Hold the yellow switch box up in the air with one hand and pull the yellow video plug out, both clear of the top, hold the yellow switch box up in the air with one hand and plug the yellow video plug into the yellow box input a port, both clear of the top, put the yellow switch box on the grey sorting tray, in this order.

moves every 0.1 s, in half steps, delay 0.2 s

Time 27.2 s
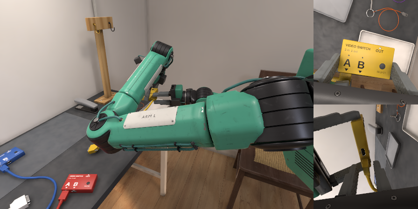C528 R494589429403513522515598508035e638603406 L490588442477594525540486591089e465576353

R519496495
R539492490 L499494497500502500500
R559482488e546516508 L486486496499508502500e488478488
R566472486e553512513 L469478496498514506500e479460478
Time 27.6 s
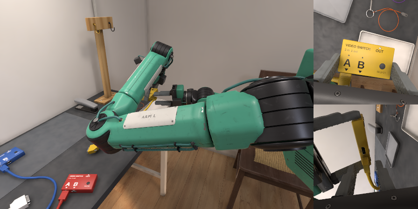C528 R497588429403513522516598508035e641605406 L490588442477594525540486590089e465576353

R563458489e548502520 L450470495497524507500e477458471
R552450494e536492522 L438464494497530507500
R538456496e525488519 L430460492497530507500
R527470498e515490515 L428458492498532510500
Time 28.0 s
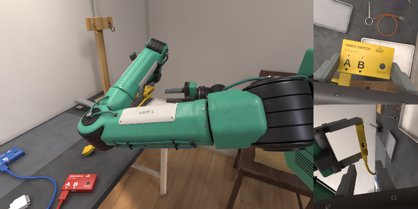C528 R510582427403513522515598508035e652606409 L481583441477594526553490584090e460567346

R514484497e507494509 L430458492498532510500
Re501496503 L432466491496528509500
L436494482496518509500
L446528473499504508500
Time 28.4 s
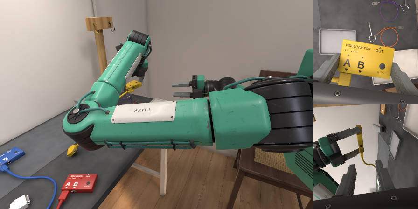C528 R515576426403513522516598508035e654605411 L463574439478593529574497567090e457560340

L468560467500486504500
L487580464499474502500
L497584466500472500500
L498578469500474500500
